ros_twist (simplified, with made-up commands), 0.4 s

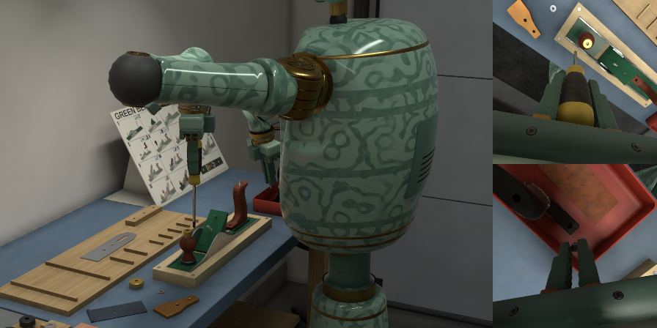R 352 -258 968, -11 -17 -98, -84 55 -1, 9. L 317 212 1146, 0 -1 -100, 41 -91 1, 29. Base. Camera -453 1501 1616, 43 -85 -30, -89 -45 0

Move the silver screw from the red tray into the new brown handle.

right_twist: {linear: {x: 0.101, y: 0.228, z: 0.036}, angular: {x: 0.02, y: -0.01, z: 0.26}}
right_gripper: {position: 0.000}
left_twist: {linear: {x: 0.000, y: 0.000, z: 0.000}, angular: {x: 0.00, y: 0.00, z: 0.00}}
left_gripper: {position: 0.019}
cmd_vel: {linear: {x: 0.000, y: 0.000}, angular: {z: 0.000}}
